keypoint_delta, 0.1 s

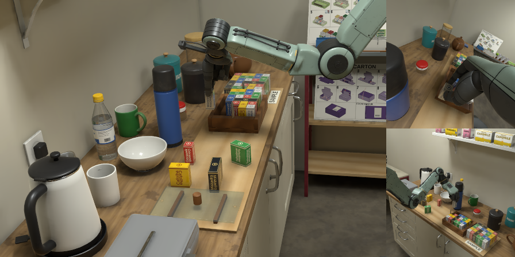R 3 604 1588, -19 98 9, 27 -4 96, 10, tips 19 36 149, 21 78 150, 8 52 80, -13 49 72. Camera 776, -4 42 91, 100 9 0

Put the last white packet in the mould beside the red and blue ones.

R531496535503500511498501492t500507499i501493499m500500497r500500498
